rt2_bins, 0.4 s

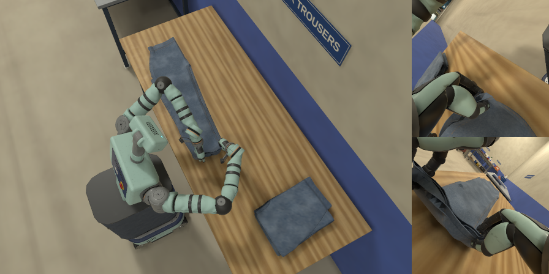R 562 -65 83, 0 14 -99, 0 99 14, 3, tips 12 32 103, 18 48 105, 3 48 104. L 418 -64 83, 0 14 -99, 0 99 14, 2, tips 13 -33 102, 17 -47 104, 3 -49 104. Base. Camera 187 -707 1710, 18 41 -90, 90 -44 -3

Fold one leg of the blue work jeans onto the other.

0 128 144 149 113 128 128 255 128 128 128 128 128 128 128 128 128 128 143 149 112 128 128 255 128 128 128 128 128 128 128 128 128 128 128 128
